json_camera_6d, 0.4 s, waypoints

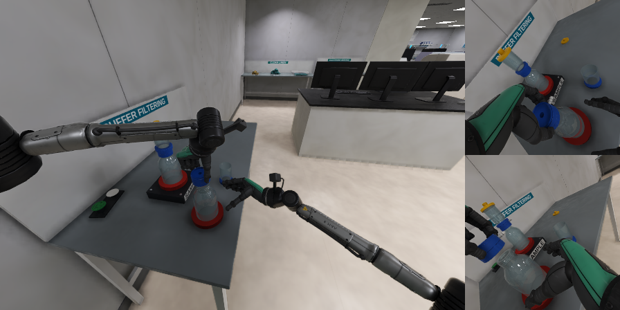R -20 142 562, -93 36 8, -14 -54 83, 96, tips 15 -12 123, 21 106 124, 4 106 125, -13 107 122, -28 104 102. L -101 59 493, 0 83 55, 65 42 -63, 47, tips 15 -14 124, 24 -75 125, 7 -77 125, -10 -43 56, -22 -42 50. Base. Camera 532, -1 -83 -55
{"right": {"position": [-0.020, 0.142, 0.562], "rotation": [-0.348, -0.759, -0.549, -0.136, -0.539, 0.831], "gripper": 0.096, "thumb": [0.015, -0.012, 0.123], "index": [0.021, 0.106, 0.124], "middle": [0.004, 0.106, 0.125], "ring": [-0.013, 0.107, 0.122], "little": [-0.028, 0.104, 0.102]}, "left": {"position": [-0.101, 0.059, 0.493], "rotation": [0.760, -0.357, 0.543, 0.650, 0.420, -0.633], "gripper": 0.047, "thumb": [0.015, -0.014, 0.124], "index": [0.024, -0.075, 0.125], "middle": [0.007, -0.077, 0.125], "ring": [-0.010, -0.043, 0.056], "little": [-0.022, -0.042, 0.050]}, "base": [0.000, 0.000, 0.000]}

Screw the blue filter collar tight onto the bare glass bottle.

{"right": {"position": [-0.056, 0.157, 0.568], "rotation": [-0.348, -0.760, -0.549, -0.136, -0.539, 0.831], "gripper": 0.096, "thumb": [0.015, -0.012, 0.123], "index": [0.021, 0.106, 0.124], "middle": [0.004, 0.106, 0.125], "ring": [-0.013, 0.107, 0.122], "little": [-0.028, 0.104, 0.102]}, "left": {"position": [-0.099, 0.078, 0.512], "rotation": [0.760, -0.357, 0.543, 0.650, 0.420, -0.633], "gripper": 0.032, "thumb": [0.017, -0.043, 0.118], "index": [0.022, -0.060, 0.122], "middle": [0.006, -0.061, 0.121], "ring": [-0.010, -0.043, 0.056], "little": [-0.022, -0.042, 0.050]}, "base": [0.000, 0.000, 0.000]}
